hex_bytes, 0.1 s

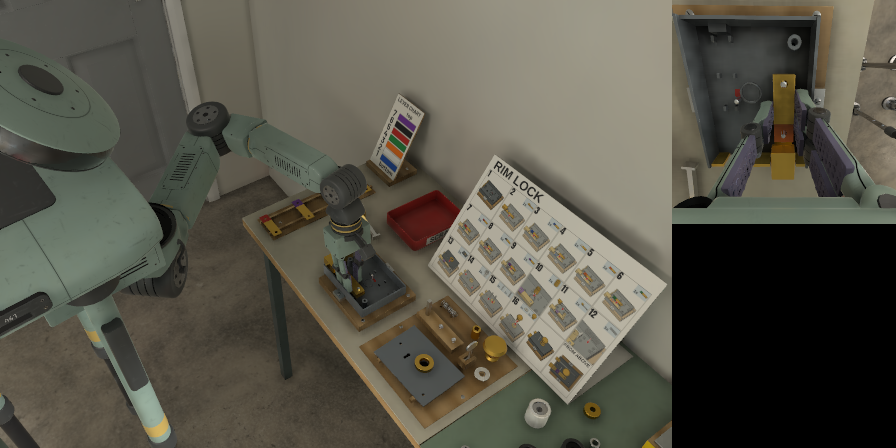R 18 1055 865, 6 99 -10, -83 -1 -55, 21. Base. Camera 1106, -1 72 70, 100 1 0

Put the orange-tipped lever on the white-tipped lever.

7FF7FF80D8037F2800BD7800800800
